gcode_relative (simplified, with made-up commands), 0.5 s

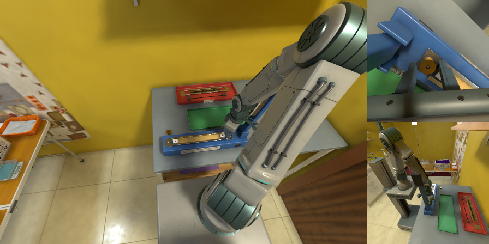R 379 -150 89, 0 0 -100, -68 73 0, 36. Base. Head -8 54. Camera -4 140 760, 58 -8 -81, -14 -99 0

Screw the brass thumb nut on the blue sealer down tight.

G91 G1 X-0.5 Y-0.3 Z0.1 A-0.1 B0.0 C-9.2 S11.1
